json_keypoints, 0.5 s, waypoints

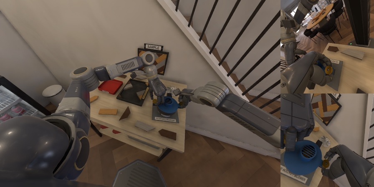R 501 -87 115, 0 1 -100, 98 19 0, 31, tips 15 24 124, 24 70 126, 6 70 125, -10 41 66, -21 39 59. L 468 66 116, 0 -1 -100, 56 83 0, 31, tips 15 -24 125, 24 -69 125, 6 -70 125, -10 -42 63, -21 -39 59. Base. Head 20 47. Camera 109 27 555, 64 23 -73, 34 -94 0
{"right": {"points": [500.5, -88.7, 235.4, 475.6, -92.3, 115.3, 525.9, -82.7, 115.5], "thumb": [15.1, 23.9, 124.5], "index": [23.8, 70.1, 125.7], "middle": [6.2, 69.9, 125.3], "ring": [-9.7, 40.5, 65.8], "little": [-21.4, 39.2, 59.4]}, "left": {"points": [467.1, 66.9, 236.1, 481.8, 87.2, 116.1, 453.4, 45.2, 116.2], "thumb": [15.3, -23.9, 124.5], "index": [24.1, -69.4, 125.2], "middle": [6.3, -69.7, 125.0], "ring": [-9.7, -41.7, 63.0], "little": [-21.2, -39.2, 58.6]}, "base": [0.0, 0.0, 0.000], "head": [0.352, 0.821]}

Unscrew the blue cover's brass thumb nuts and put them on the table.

{"right": {"points": [500.7, -88.4, 235.7, 487.3, -83.6, 115.7, 515.0, -92.3, 115.7], "thumb": [15.2, 27.6, 124.3], "index": [23.9, 61.1, 125.8], "middle": [6.2, 62.4, 125.4], "ring": [-9.7, 40.5, 65.9], "little": [-21.2, 39.4, 59.5]}, "left": {"points": [466.7, 65.9, 235.8, 480.5, 72.6, 115.9, 454.4, 58.6, 115.8], "thumb": [15.5, -30.8, 123.8], "index": [23.2, -65.4, 124.9], "middle": [6.3, -65.7, 125.2], "ring": [-9.7, -39.7, 65.9], "little": [-21.1, -39.2, 59.1]}, "head": [0.350, 0.821]}
